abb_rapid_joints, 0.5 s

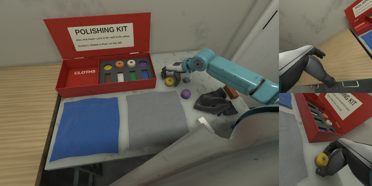R joints -2 55 -2 103 54 -51 0, 435 -418 847, 0 0 -100, 98 20 0, 60, tips 15 10 124, 21 84 125, 4 85 125. L joints 65 117 -39 123 105 -66 16, 334 459 1198, 0 0 -100, -100 0 0, 96, tips 15 12 123, 21 -106 124, 4 -106 125. Torso joints 345. Base. Head -31 54. Camera 117 -38 1390, 50 -30 -81, -52 -85 0
T_ROB_R: MoveAbsJ [-2.4,55.3,-2.1,103.0,53.9,-50.9,0.3], vmax, fine, tool0;
T_ROB_R: g_MoveTo 59.9;
T_ROB_R: Set_thumb [14.8,9.6,124.3];
T_ROB_R: Set_index [21.3,84.4,125.4];
T_ROB_R: Set_middle [4.1,84.5,125.2];
T_ROB_L: MoveAbsJ [65.2,117.0,-38.6,123.2,104.9,-66.0,15.9], vmax, fine, tool0;
T_ROB_L: g_MoveTo 96.0;
T_ROB_L: Set_thumb [15.2,11.9,123.1];
T_ROB_L: Set_index [21.2,-105.6,124.3];
T_ROB_L: Set_middle [4.1,-106.2,125.3];
Set_torso [344.8];
Set_base [0.0,0.0,0.0];
Set_head [-31.4,54.5];

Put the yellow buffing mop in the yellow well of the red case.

T_ROB_R: MoveAbsJ [-2.4,55.4,-2.1,103.1,53.8,-51.0,0.3], vmax, fine, tool0;
T_ROB_R: g_MoveTo 45.6;
T_ROB_R: Set_thumb [14.9,17.3,124.3];
T_ROB_R: Set_index [21.2,76.0,125.4];
T_ROB_R: Set_middle [4.1,76.1,125.3];
Set_base [0.0,-0.1,0.0];
Set_head [-31.2,54.5];
